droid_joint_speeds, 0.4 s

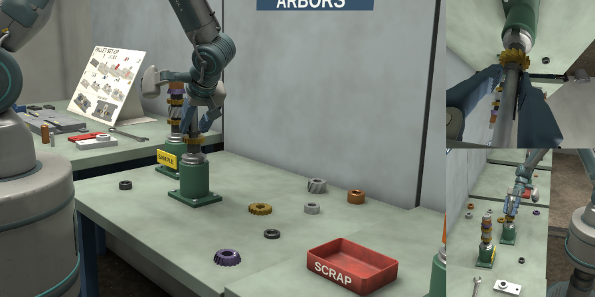R joints 1 30 121 60 48 -131, 492 150 191, 1 64 -77, -99 12 9, 34. Torso joints 193. Base. Camera -21 -1020 473, 45 85 -26, 88 -47 0

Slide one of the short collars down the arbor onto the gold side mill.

[0.00, 0.04, 0.00, 0.04, -0.02, -0.05, 1.00, 0.000, 0.000, 0.000, 0.000]
